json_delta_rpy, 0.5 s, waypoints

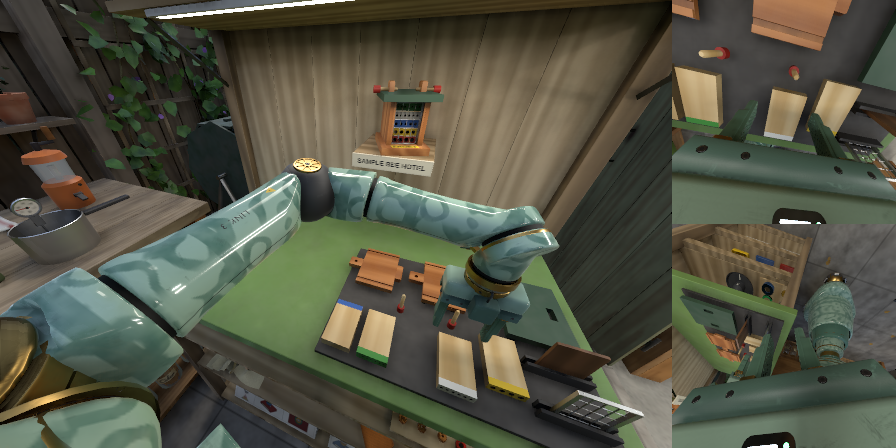R 462 -424 1038, 1 47 -88, -76 -57 -31, 31. L 488 -13 944, -1 1 -100, 22 -98 -1, 72. Base. Head 34 34. Camera 161 49 1339, 68 46 -57, 56 -83 0

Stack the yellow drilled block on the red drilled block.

{"right": {"position": {"x": -0.1, "y": 0.0, "z": 0.0}, "rotation": {"roll": 0.1, "pitch": 0.0, "yaw": 0.0}}, "left": {"position": {"x": 5.0, "y": -89.1, "z": -27.7}, "rotation": {"roll": -0.5, "pitch": -0.9, "yaw": 0.1}}, "base": {"forward": 0.2, "left": -0.2, "turn_left": 0.0}}
